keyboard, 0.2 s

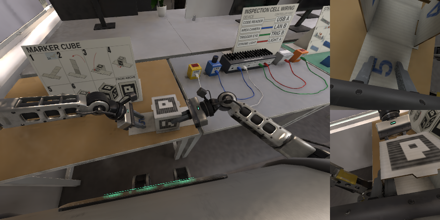R 34 392 225, -92 36 -17, -18 0 98, 2. L -109 455 253, 52 84 15, 27 0 -96, 44. Base. Head -9 55. Camera 1213, 0 82 57, 100 0 0

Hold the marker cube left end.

R> w2 i1 x2
